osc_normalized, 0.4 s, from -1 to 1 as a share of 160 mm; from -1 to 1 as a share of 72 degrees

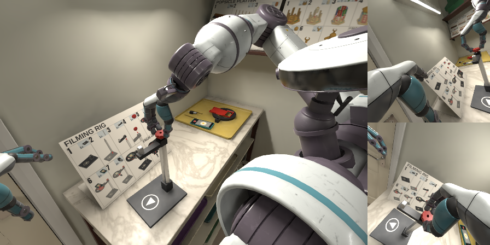R 498 172 1186, -1 0 -100, 98 19 -1, 27, tips 20 33 153, 34 81 155, 9 80 154. L 528 528 1160, 30 -39 -87, -76 45 -46, 119, tips 21 14 152, 30 -130 154, 6 -130 154. Base. Camera 51 406 1524, 68 -51 -53, -61 -79 -3

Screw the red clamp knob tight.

[0.001, 0.007, -0.003, 0.003, -0.006, -0.611, 0.80, 0.008, 0.000, 0.004, 0.000, 0.000, 0.000, 0.000, 0.000, 0.000, 0.000, 0.000, 0.000, 0.000, 0.000, 0.000, -1.00, 0.000, 0.000, 0.000, 0.000, 0.000, 0.000, 0.000, 0.000, 0.000, 0.000, 0.000, 0.000]
